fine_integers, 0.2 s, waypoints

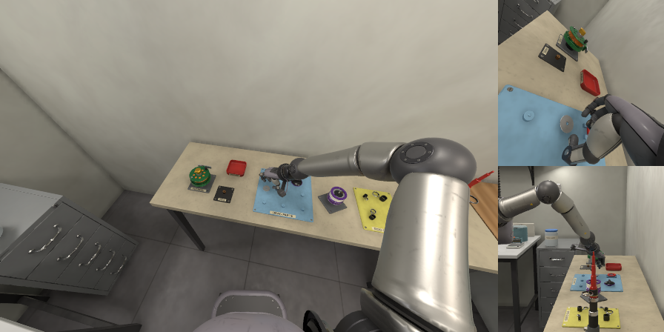R 531 -76 39, 0 0 -100, 68 74 0, 22, tips 13 15 90, 13 63 91, 6 37 62, -8 34 55. Base. Camera 130 1 620, 66 1 -75, 2 -100 0
53113,-7588,3944,11378,29273,-22,2240,1308,1518,9015,1346,6338,9134,555,3698,6240,-849,3396,5513,0,0,0

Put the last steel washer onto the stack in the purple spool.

53261,-6682,2862,11508,29194,39,2345,1305,1539,9008,1317,6420,9170,556,3699,6251,-852,3409,5416,-20,4,1
